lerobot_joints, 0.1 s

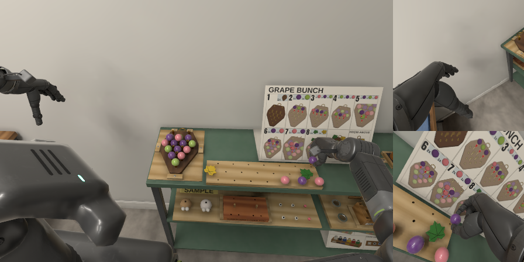R joints 116 79 -118 75 105 -42 -13, 530 -569 64, 9 1 -100, 99 6 9, 14, tips 15 27 124, 16 68 126, 6 44 66, -10 41 60, -22 40 54. L joints -10 122 36 106 104 -66 36, 465 330 291, 0 0 -100, -100 0 0, 96, tips 15 12 123, 21 -106 124, 4 -106 125, -13 -107 122, -28 -104 102. Torso joints 239. Base. Camera -26 -205 714, 71 10 -70, 11 -99 -2
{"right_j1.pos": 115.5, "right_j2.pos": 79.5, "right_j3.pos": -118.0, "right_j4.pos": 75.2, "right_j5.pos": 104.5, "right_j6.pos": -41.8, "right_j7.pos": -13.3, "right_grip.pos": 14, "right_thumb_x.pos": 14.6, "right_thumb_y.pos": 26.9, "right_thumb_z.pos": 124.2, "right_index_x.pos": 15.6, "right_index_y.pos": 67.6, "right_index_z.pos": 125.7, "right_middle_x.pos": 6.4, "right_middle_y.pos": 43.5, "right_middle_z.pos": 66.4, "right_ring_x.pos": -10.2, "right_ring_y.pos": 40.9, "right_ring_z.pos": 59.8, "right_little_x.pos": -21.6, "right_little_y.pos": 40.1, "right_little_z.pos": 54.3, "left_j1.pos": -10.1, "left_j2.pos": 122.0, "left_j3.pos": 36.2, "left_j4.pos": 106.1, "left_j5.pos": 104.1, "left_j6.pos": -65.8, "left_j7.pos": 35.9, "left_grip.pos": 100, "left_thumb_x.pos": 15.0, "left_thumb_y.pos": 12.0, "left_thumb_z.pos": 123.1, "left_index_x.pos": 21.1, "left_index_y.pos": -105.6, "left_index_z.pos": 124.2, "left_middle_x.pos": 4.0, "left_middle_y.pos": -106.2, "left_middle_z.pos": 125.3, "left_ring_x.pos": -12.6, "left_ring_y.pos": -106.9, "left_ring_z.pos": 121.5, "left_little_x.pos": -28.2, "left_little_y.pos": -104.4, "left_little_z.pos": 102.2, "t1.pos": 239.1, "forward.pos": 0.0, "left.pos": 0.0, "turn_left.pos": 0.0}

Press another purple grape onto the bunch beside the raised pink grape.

{"right_j1.pos": 119.3, "right_j2.pos": 80.5, "right_j3.pos": -116.7, "right_j4.pos": 82.1, "right_j5.pos": 96.8, "right_j6.pos": -45.6, "right_j7.pos": -3.9, "right_grip.pos": 0, "right_thumb_x.pos": 15.5, "right_thumb_y.pos": 32.8, "right_thumb_z.pos": 123.1, "right_index_x.pos": 16.3, "right_index_y.pos": 61.3, "right_index_z.pos": 124.5, "right_middle_x.pos": 6.3, "right_middle_y.pos": 43.5, "right_middle_z.pos": 67.0, "right_ring_x.pos": -10.4, "right_ring_y.pos": 41.1, "right_ring_z.pos": 59.5, "right_little_x.pos": -21.1, "right_little_y.pos": 39.6, "right_little_z.pos": 54.7, "left_j1.pos": -10.1, "left_j2.pos": 122.0, "left_j3.pos": 36.2, "left_j4.pos": 106.1, "left_j5.pos": 104.1, "left_j6.pos": -65.8, "left_j7.pos": 35.9, "left_grip.pos": 100, "left_thumb_x.pos": 15.0, "left_thumb_y.pos": 12.0, "left_thumb_z.pos": 123.1, "left_index_x.pos": 21.1, "left_index_y.pos": -105.6, "left_index_z.pos": 124.2, "left_middle_x.pos": 4.0, "left_middle_y.pos": -106.2, "left_middle_z.pos": 125.3, "left_ring_x.pos": -12.6, "left_ring_y.pos": -106.9, "left_ring_z.pos": 121.5, "left_little_x.pos": -28.2, "left_little_y.pos": -104.3, "left_little_z.pos": 102.2, "t1.pos": 239.1, "forward.pos": 0.1, "left.pos": 0.0, "turn_left.pos": 0.0}
